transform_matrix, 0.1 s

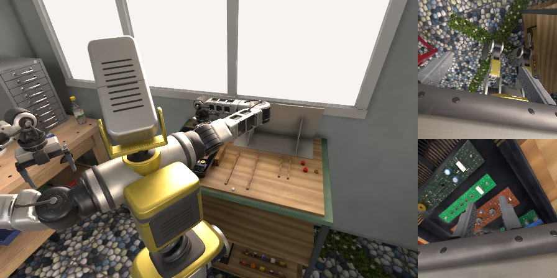R 345 -415 101, 0 0 -100, -100 -9 0, 38. L 290 229 278, 0 0 -100, 0 -100 0, 110. Base. Camera -480 136 768, 68 -48 -56, -60 -80 -5
right matrix: 0.091 -0.996 0.003 0.345 -0.996 -0.091 0.001 -0.415 -0.001 -0.003 -1.000 0.101; gripper: 0.038
left matrix: 1.000 0.001 0.002 0.290 0.001 -1.000 -0.001 0.229 0.002 0.001 -1.000 0.278; gripper: 0.110
base: 0.000 0.000 0.000

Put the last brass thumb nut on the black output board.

right matrix: 0.108 -0.994 0.000 0.299 -0.994 -0.108 0.003 -0.444 -0.003 0.000 -1.000 0.099
left matrix: 1.000 0.001 0.005 0.290 0.001 -1.000 0.001 0.230 0.005 -0.001 -1.000 0.278
